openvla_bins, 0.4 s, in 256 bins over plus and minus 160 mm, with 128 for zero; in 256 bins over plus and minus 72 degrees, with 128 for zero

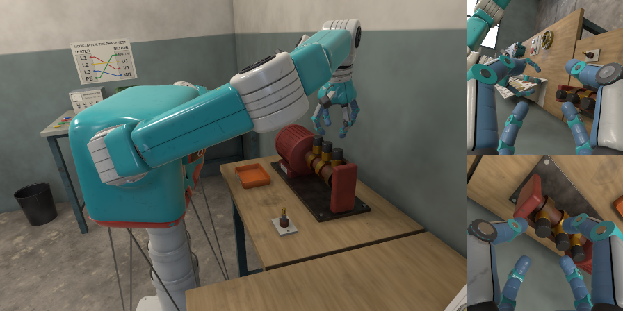R 252 -70 717, 14 83 54, -22 -51 83, 52, tips 0 -33 123, 32 0 123, 0 32 123, -32 0 123. L 198 -240 891, -30 69 -66, -80 19 57, 60, tips 0 37 123, 37 0 123, 0 -37 123, -37 0 123. Base. Camera 505, -8 -91 -40

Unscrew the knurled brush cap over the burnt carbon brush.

143 131 148 120 169 155 105 128 128 128 128 128 128 128 128 128 128 128 128 128 128 128 128 128 128 121 128 128 128 128 128 128 128 128 128 128 128 128 128 128 128
